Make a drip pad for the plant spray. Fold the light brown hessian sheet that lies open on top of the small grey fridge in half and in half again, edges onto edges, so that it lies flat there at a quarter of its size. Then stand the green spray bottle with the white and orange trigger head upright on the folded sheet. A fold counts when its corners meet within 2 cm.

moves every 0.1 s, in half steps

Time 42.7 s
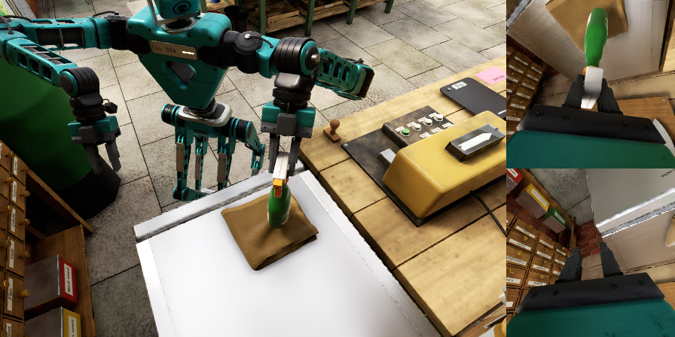C552 R405644361506588453599500512035e341588428 L511619337489587451597499477028e563612406

L473542496
L488534500
L496518502
hold
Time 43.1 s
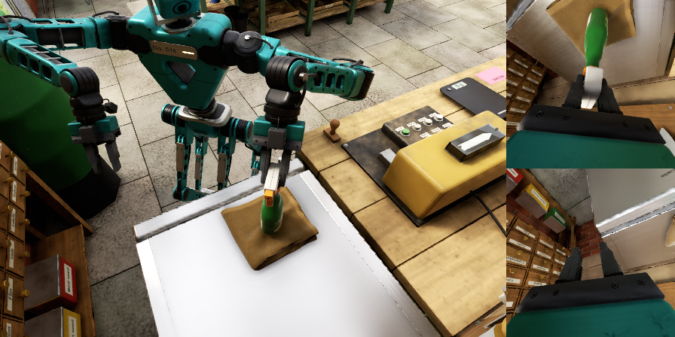C552 R405644361506588453599500512035e341588428 L509626337489587451597499477028e563613407

hold
L500496500
hold
L500500500
L501504502
L499506503
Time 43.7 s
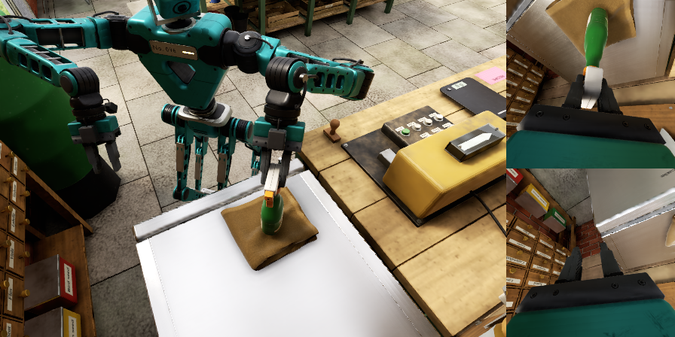C552 R405644361506588453599500512035e341588428 L509626337489587451597499477028e563613407

L499508503
L500508500
L500508500
L501510502
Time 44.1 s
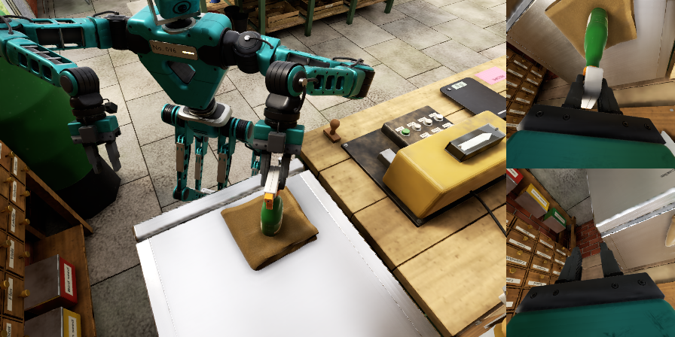C552 R405644361506588453599500512035e341588428 L509629337489587451597500477028e564613408

L501510502
L500512500
L500496500
hold
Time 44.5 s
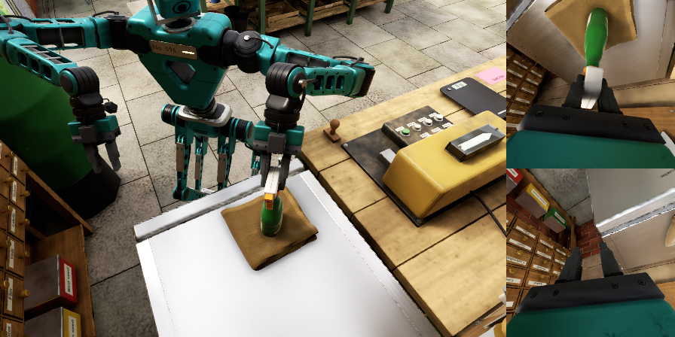C552 R405644361506588453599500512035e341588428 L509629337489586451597500477028e564613409

hold
L500500500
hold
hold
L500498500
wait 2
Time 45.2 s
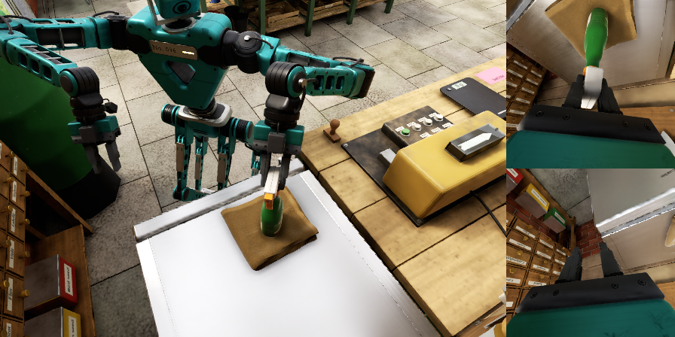C552 R405644361506588453599500512035e341588428 L509629337489587451597500477028e564613408

hold
L500500500500500500532
hold
hold
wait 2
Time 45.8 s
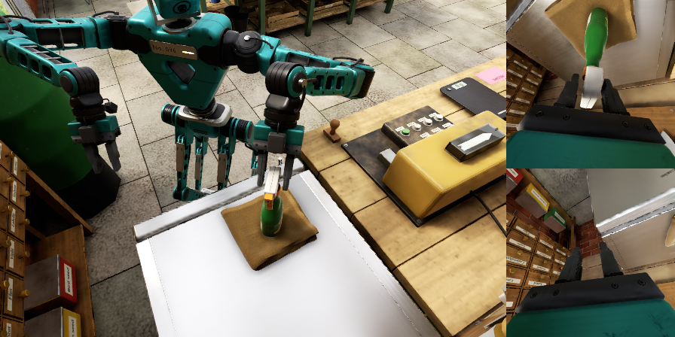C552 R405644361506588453599500512035e341588428 L509629337489587451597500477048e564613408

hold
hold
hold
L500494500
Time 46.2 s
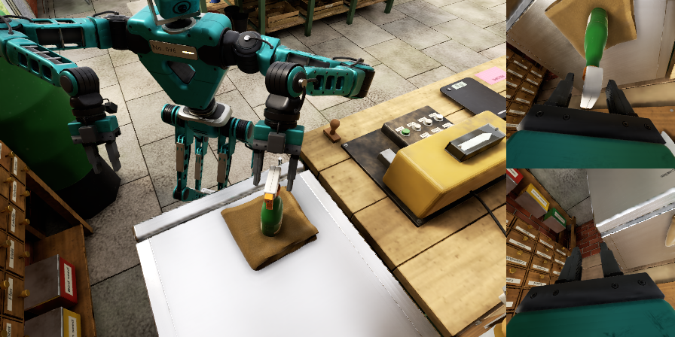C552 R405644361506588453599500512035e341588428 L509629337489587451597499477060e564613408

L500478500
L500456500
L499436503
L497428515
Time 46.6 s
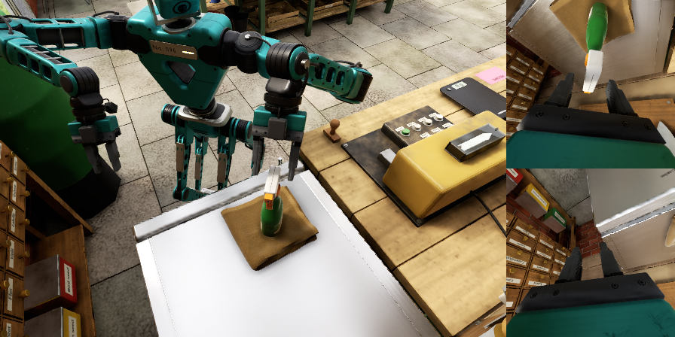C552 R405644361506588453599500512035e341588428 L509618338489587451597500477060e561613404

L495436541
L492452566
L490472585
L490486585
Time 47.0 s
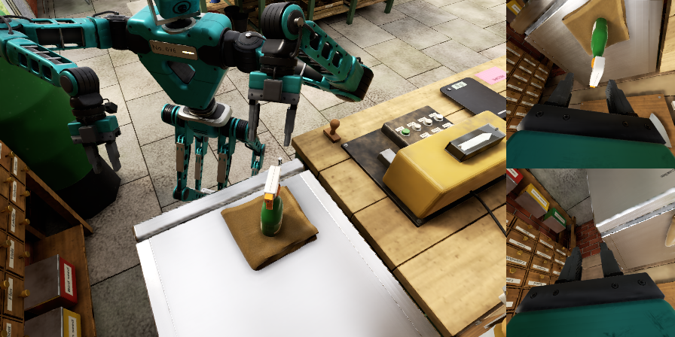C552 R405644361506588453599500512035e341588428 L507608353489586451597499477060e561611403

L491494571
L493498549
L497500524
hold
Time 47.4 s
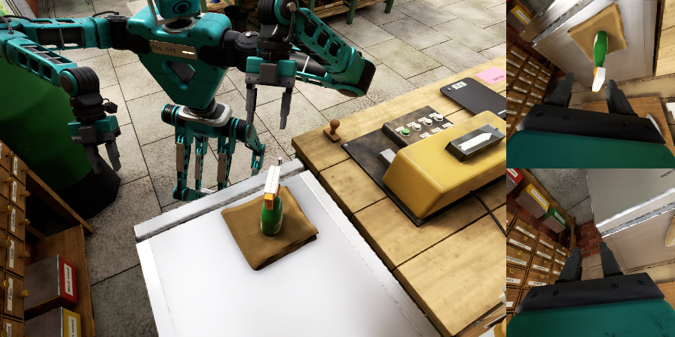C552 R405644361506588453599500512035e341588428 L506608362489587451597499477060e563610406

hold
hold
hold
hold
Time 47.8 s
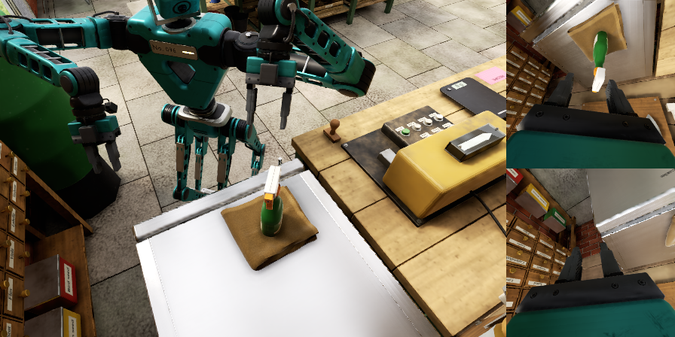C552 R405644361506588453599500512035e341588428 L506608362489587451597499477060e563610407

hold
hold
hold
hold
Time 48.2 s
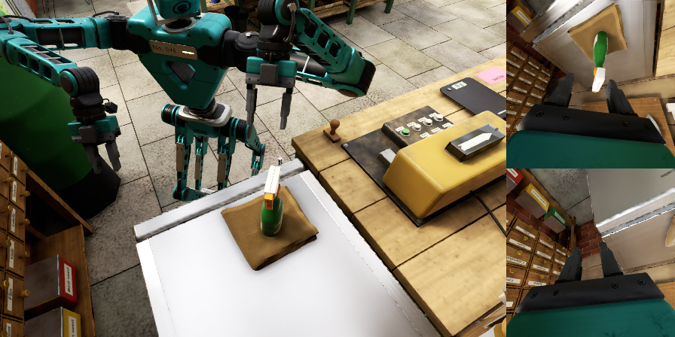C552 R405644361506588453599500512035e341588428 L506608362489587451597500477060e563610407

done
